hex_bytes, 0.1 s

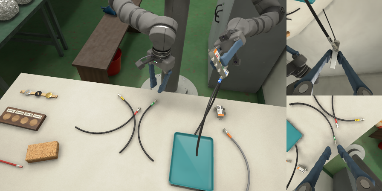R 36 645 559, -6 100 -6, -72 0 70, 24. L 230 471 506, -50 -13 -86, 69 -66 -30, 16. Camera 753, -3 78 62, 100 4 0

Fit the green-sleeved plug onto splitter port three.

83A8078538028007E3DBA800800800800800800FF7
